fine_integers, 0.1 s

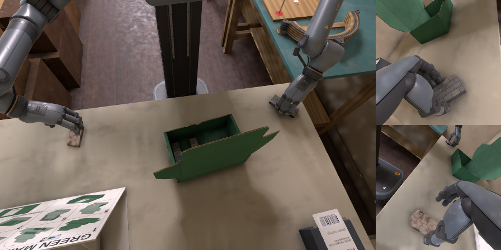R 417 -479 881, 0 -1 -100, 17 99 -1, 75, tips 17 1 124, 28 92 125, 6 93 124, -17 93 121. L 451 314 821, 0 -1 -100, -62 78 0, 44, tips 16 -13 124, 26 -72 125, 6 -73 124, -15 -69 119. Base. Camera 827 -145 1520, -45 10 -89, 20 98 1
41670,-47861,88117,2701,31277,-91,7500,1653,102,12366,2774,9244,12480,560,9260,12447,-1668,9256,12100,45149,31412,82074,10367,-29603,66,4358,1633,-1264,12373,2582,-7215,12468,560,-7329,12440,-1454,-6853,11935,0,0,0

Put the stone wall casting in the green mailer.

41816,-47844,88100,2703,31284,-99,7485,1667,138,12361,2725,9269,12476,560,9279,12448,-1628,9292,12064,45092,31452,81822,10342,-29534,35,5621,1632,-613,12322,2683,-8226,12468,560,-8277,12440,-1605,-8166,12091,0,0,-2
